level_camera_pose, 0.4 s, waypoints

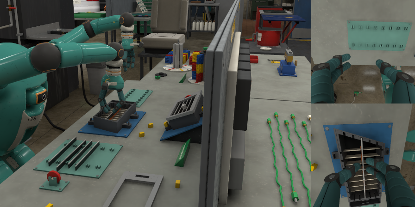R -176 484 1347, -9 100 1, -97 -10 23, 12, tips 0 -15 145, 12 14 147, -12 14 146. L -139 411 1788, 0 100 0, -25 0 -97, 60, tips 0 39 145, 12 -38 147, -12 -38 147. Base. Camera 554, 0 32 95, 100 0 0
R456621587491600501403490523012t500500500i500500500m500500500 L465603697500600500475500403060t500500500i500500500m500500500 B500500500

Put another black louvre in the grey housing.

R456620587490600501403490523015t500498500i500502500m500501500
